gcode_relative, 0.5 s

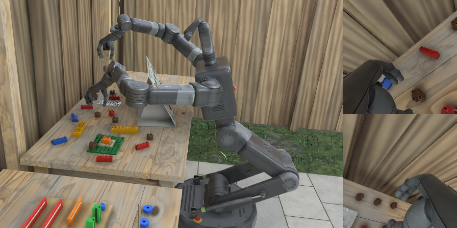R 683 -188 263, 0 0 -100, 98 -21 0, 44, tips 15 17 124, 24 76 126, 6 77 125, -10 40 66, -21 39 59. L 651 83 77, 0 0 -100, -100 3 0, 56, tips 15 -11 124, 24 -82 125, 6 -83 126, -10 -41 66, -22 -39 59. Base. Camera 129 1681 724, 8 -92 -38, -99 -11 6

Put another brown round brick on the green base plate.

T1 G91 G1 X-0.2 Y-0.1 Z0.2 A0.0 B0.0 C0.0 S43.9
T2 G91 G1 X1.9 Y-8.3 Z-11.3 A0.2 B0.3 C0.0 S56.2
